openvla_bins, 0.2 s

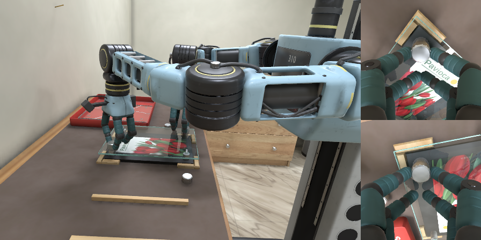R -1 21 806, -7 93 35, -16 34 -93, 20, tips 18 -18 131, 19 18 131, -19 10 129, -19 -12 129. L -167 57 679, -7 93 35, -65 -31 70, 19, tips 18 18 130, 19 -18 131, -19 -6 126, -19 6 126. Base. Camera 1118, 7 -93 -35

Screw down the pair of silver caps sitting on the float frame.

131 126 133 122 210 159 11 128 128 128 128 127 128 128 127 128 128 128 128 130 130 123 122 209 158 10 128 128 128 128 128 128 128 128 128 128 128 128 128 128 128
